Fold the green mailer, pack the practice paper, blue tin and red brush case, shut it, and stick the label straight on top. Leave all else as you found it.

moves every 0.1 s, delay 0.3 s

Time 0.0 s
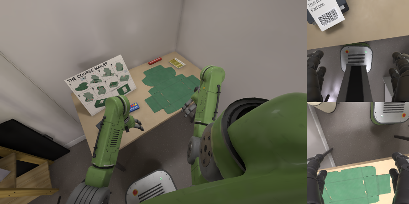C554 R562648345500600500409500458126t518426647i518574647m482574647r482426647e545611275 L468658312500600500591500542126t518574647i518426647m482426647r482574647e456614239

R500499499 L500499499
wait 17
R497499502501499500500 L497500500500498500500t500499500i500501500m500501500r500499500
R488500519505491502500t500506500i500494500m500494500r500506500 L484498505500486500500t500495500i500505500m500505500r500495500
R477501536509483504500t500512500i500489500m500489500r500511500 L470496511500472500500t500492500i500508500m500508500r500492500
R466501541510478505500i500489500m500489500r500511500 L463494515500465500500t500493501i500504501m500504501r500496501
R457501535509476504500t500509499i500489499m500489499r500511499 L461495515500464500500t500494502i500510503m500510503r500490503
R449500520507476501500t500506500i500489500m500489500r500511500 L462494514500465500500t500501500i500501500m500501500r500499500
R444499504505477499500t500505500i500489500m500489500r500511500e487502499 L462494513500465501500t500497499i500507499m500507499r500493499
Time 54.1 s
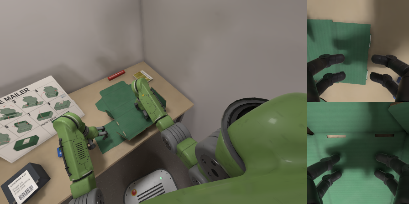C553 R484676357500600500563500422066t518459643i518541643m482541643r482459643e524619292 L423674305510599508422513438045t518530631i518470630m482470630r482530630e446635235

L499504502
L499512503
L500519504
Rm500500501 L503515505
L506507507
L508503508r500500501
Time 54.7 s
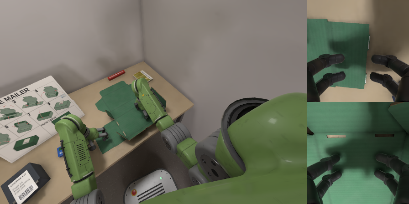C553 R484676357500600500563500422066t518459643i518541643m482541643r482459643e524619292 L422676305510599507422512438045t518530631i518469631m482470630r482531630e447637235

L508502508t500501501
Rm500500502 L506500507
Rt500499500i500494502 L504498505t500497500i500503499m500502500r500496499
L503495504t500493499i500506498m500506499r500491498
L503492505t500493498i500506498r500491497
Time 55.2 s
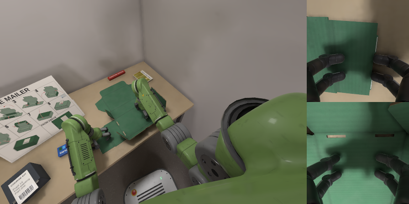C553 R485676357500600500563500422066t518459643i518541642m482541642r482459643e524619292 L425679307509599507422511438049t518533631i518469631m482470630r482533631e447638235

Rm500500502 L504490505
L505488506m500502499r500491497
L508486508
L510484510t500495498i500499500m500499500r500494498
L513484512t500495499i500498501m500497501r500495499
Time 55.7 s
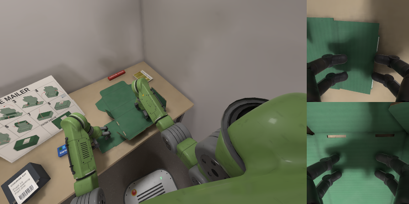C553 R485676357500600500563500422067t518459643i518541643m482541643r482459643e525619293 L426676308509599507422512438044t518535632i518475629m482475629r482534631e447637236

L515486513t500496499i500497501m500496501
L516489514501501498500t500495500i500497501r500495499
L517492515502501496500t500495500
L517495515504500493500
Rm500501502 L516500515505500491500t500494500i500501500m500501500r500494500
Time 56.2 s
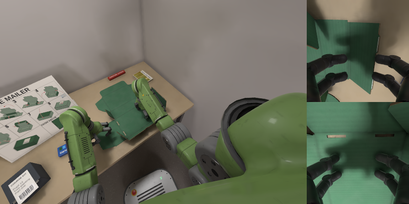C553 R485676357500600500563500422066t518459643i518541643m482541643r482459643e525619293 L429667311509599507422511438047t518536631i518474629m482473630r482535631e447633240

L514506513505500492500
L510511511505500493500i500501500r500498502
Rm500502502 L504517506503500494500i500499500m500499500
Ri500495501r500493502 L498524502502500495500r500504504
L493530499i500501500m500501500r500504504
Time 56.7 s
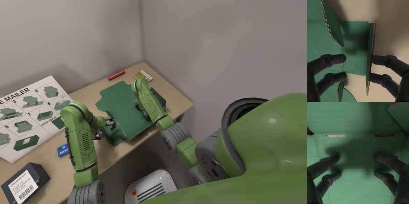C553 R484676357500600500563500422066t518459643i518541643m482540643r482458643e524619293 L436662317517598514424522439040t518528628i518473630m482472630r482527627e446634243

Rm500502502 L491525498t500502501i500497501m500497501r500504502
L495524500r500504502
L501520504r500504501
L502506506499500502500
L502491506497500504500r500500499
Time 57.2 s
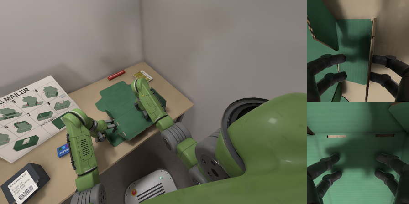C553 R484676357500600500563500422067t518459643i518542643m482541643r482459643e525619292 L436672316523596518425529440041t518529630i518472630m482472630r482529630e447639239

L505479509496500505500r500499499
L509474512496500505500
Rr500492501 L513473516496500505500r500498500
L517475518495500505500t500500499i500498500m500499500r500499500
L521478521495500505500r500499500
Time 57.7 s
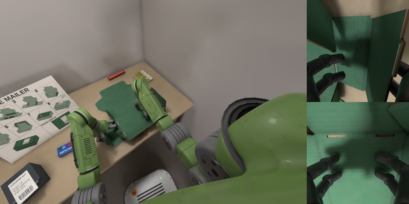C553 R484676357500600500563500422067t518459643i518542643m482541643r482459643e525619292 L437672318519597515424524440046t519531631i518470631m482469631r482532631e447638241

Rr500492502 L525482523496500505500t500502502i500497503m500497503r500502503
L528486524496500505500m500497503r500503503
L529491525496500505500t500502504i500497504m500497504r500503505
Ri500494502 L530498525496500505500t500502504i500497503m500497503r500503505
Rr500491502 L525502522496501505500m500498503
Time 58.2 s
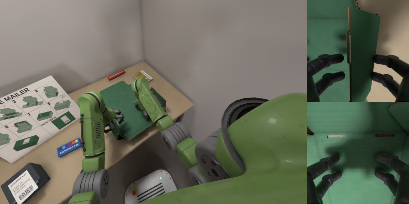C553 R484676357500600500563500422067t518459643i518541643m482541643r482459642e524619292 L446660326509599507422512438050t519533631i518468631m482468631r482533631e449629253

L501501503497500503500t500500502r500501504
L474498483499500501500t500499500r500500502
Ri500493502 L458498475t500499499r500499501
L453499478t500498498i500502500m500501500r500499501
L453501491499500500500t500499499r500499500
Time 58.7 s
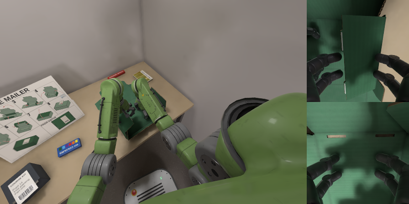C554 R484676356500600500563500422067t518459643i518542643m482541643r482459643e524618292 L456657335500600500422500438058t519537636i518463636m482464636r482538638e454622263

L454503505t500496499i500506499m500506499r500494499
L459504523t500493499i500511497m500511497r500488497
L466503537t500498497i500502495m500503495r500497494
L471503544501500501500t500500496r500500493
L476504546503500503500t500501501i500499500m500499500r500502500
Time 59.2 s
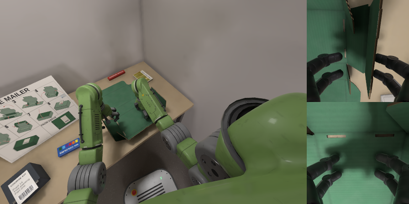C553 R484676357500600500563500422066t518459643i518541643m482541643r482459643e524619292 L435656327500600500421500438053t519534635i518466636m482465636r482537639e446621257

L489507546507500506500t500494498i500510496m500510496r500490497
L501508544511500508500t500498499i500503499m500503499r500497498
Ri500493501 L505506528509500506500t500498498i500502499r500499497
L503503512t500499499i500498501m500498500r500501499
Le503486491
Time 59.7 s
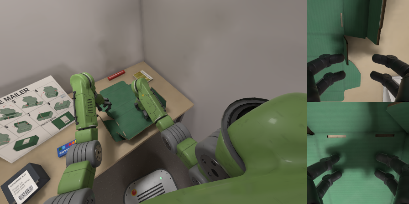C553 R484676357500600500563500422067t518459643i518542643m482541643r482459643e525618292 L421658347497600502421499438044t519531633i518471632m482471632r482530634e440619275

hold
L499503502501500500500
Rr500490501 L499510502
L499518502
L499522502501499500500
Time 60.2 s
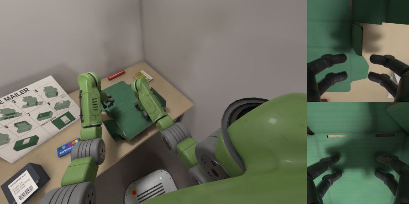C553 R484676357500600500563500422067t518459643i518542643m482541643r482459643e524618292 L422659354491599510421499438038t519527630i518473631m482473630r482527631e442620277

L499521502t500497500i500503500m500503500r500497500
Rr500490502 L501514502i500503499m500503499r500496498
L502506504t500494498i500509497m500508497r500491496
Rt500501500 L503501505t500496500i500504500m500504500r500496500
Ri500493501 L503501504i500504501m500504501r500496501
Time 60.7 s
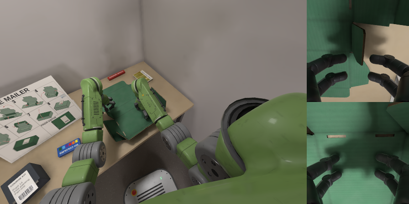C553 R484676357500600500563500422067t518459643i518541643m482541643r482459642e524618292 L422667354491599512422500437037t519526630i518474631m482474630r482526631e442624275

L503501504t500499501i500503502m500503502r500497502
L503502504t500498501i500504501m500504501r500496501
L503501505t500497500i500505500m500505500r500495500
L503501505t500496500
Lt500496500
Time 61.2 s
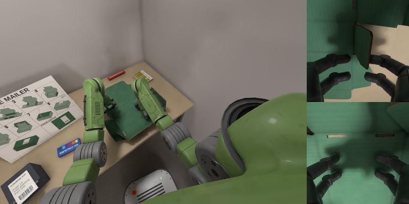C553 R484676357500600500563500422066t518459643i518541643m482541643r482459642e524618292 L424668356491599512422500437025t519521630i518480631m482480630r482519630e443623275

Lt500500499i500502499m500502499r500498499
Lt500497498i500507497m500507497r500493497
Lt500492496i500514493m500514493r500486493
Lt500487493i500520488m500520488r500480488
Rm500502501 Lt500486493i500519489m500518489r500482489
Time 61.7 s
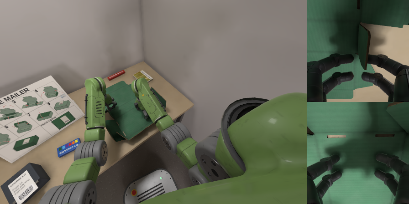C553 R484676357500600500563500422066t518459643i518541643m482541643r482459642e524618292 L425668357491599512422500437016t519517631i518485630m482485630r482515630e443623276

Lt500489494m500517490r500483490
Rr500489502 Lt500489494i500515491
Ri500492501 Lt500488493i500517490m500518489r500482489
Lt500487493m500519488r500481488
Li500518488
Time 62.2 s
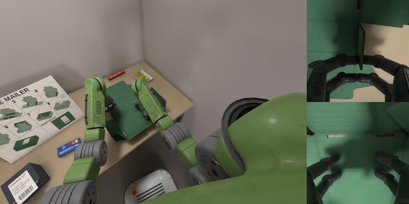C553 R484676357500600500563500422066t518459643i518542642m482541642r482459642e524619292 L425668357491599512422500437000t519510628i518495626m482494627r482506627e443623276

Rm500502502
hold
L500502500500500501500
L506496492502500506500
Rt500499500i500492502 L514489484503499511500
Ri500492502 L519489477504498514500
L521493474504497514500
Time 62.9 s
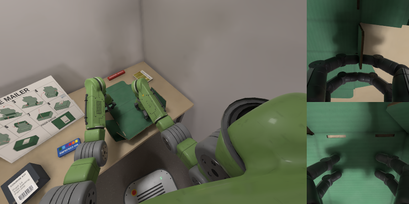C553 R484676356500600500563500422066t518459643i518541642m482541642r482459642e524619292 L425667356490599513422500437000t519509629i518495628m482494629r482506629e443623276

Rm500501502 L522499472505498512500
Ri500491502 L522506472507499510500
Rr500488503 L520513474508499509500
L517518477508499508500
Rm500501502 L512521484505499505500
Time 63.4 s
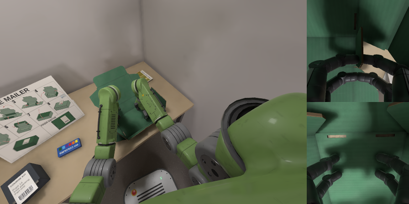C554 R484676356500600500563500422067t518459643i518542642m482542642r482459642e524619292 L435661345467592522425489435000t519510630i518495628m482494629r482506629e453631262

L506522491502500503500t500487490m500519486r500481486
Rm500502502r500489502 L502520496500500501500
R500518499m500503502
R500502500i500494501m500504502r500491501 Lm500518490r500481490
R500483501t500501500i500498501m500503501r500496501 L497515501
